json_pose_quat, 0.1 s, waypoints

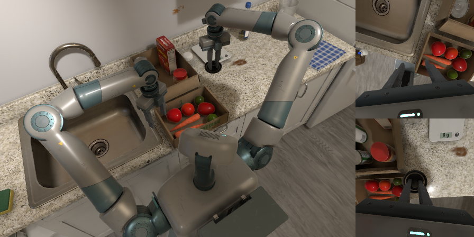R 526 -394 337, 0 0 -100, -26 -97 0, 22. L 414 -18 321, -1 0 -100, 38 -92 0, 70. Base. Camera -161 159 1113, 54 -25 -81, -52 -85 -8
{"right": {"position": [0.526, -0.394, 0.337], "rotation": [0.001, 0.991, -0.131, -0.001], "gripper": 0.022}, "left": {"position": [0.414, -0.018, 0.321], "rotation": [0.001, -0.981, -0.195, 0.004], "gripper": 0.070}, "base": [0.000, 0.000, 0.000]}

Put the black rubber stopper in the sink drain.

{"right": {"position": [0.525, -0.394, 0.337], "rotation": [0.000, 0.991, -0.131, 0.001], "gripper": 0.001}, "left": {"position": [0.414, -0.018, 0.322], "rotation": [0.002, -0.981, -0.195, 0.003]}, "base": [0.006, 0.073, 0.228]}
